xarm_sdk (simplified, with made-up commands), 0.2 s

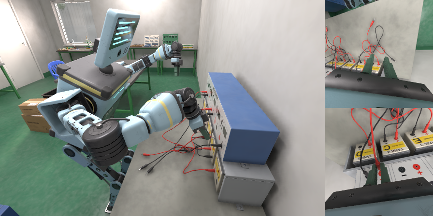R 638 -214 1012, 52 1 -85, -1 100 0, 11. L 474 423 1070, 5 -34 -94, 38 88 -30, 28. Base. Camera 529 -728 1444, -13 85 -51, 99 14 -3
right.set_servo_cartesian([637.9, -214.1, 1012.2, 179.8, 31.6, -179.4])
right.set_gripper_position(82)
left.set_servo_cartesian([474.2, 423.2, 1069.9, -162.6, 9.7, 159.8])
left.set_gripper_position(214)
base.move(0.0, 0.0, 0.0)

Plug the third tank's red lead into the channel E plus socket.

right.set_servo_cartesian([653.9, -213.4, 1011.8, 180.1, 32.0, -179.3])
right.set_gripper_position(0)
left.set_servo_cartesian([474.8, 423.2, 1069.7, -162.5, 9.7, 159.8])
base.move(0.2, 0.0, 0.0)
